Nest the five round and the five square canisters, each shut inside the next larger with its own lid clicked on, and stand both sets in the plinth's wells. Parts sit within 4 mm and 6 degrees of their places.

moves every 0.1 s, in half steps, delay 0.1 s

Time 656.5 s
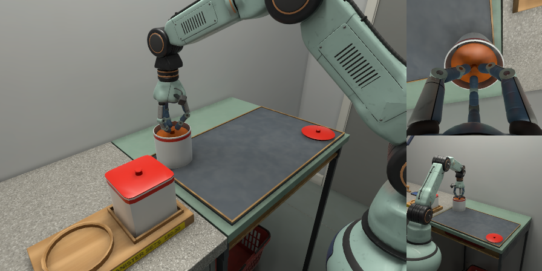C528 R473589430498600500400498501019t500483645i515509646m484508646e544500384

R560464516m499501500
R584482524
R600500528i501500500
R602512528500500498500
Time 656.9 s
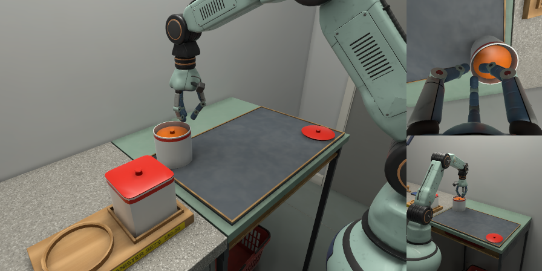C528 R490583434498600500400498501021t500482646i516509646m484509646e555491382

R604518527
R602520528t500499500
R604520529501500498500
R602518528
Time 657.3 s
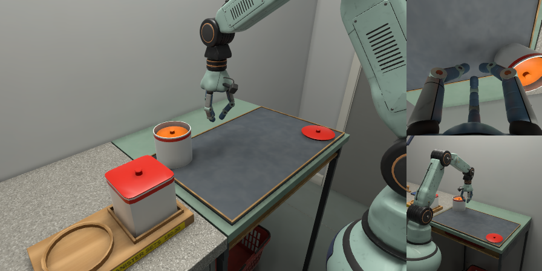C528 R510586440498600499400498501022t500481646i517509646m483509646e563487382

R599518527
R600520528
R602520530
R602520528
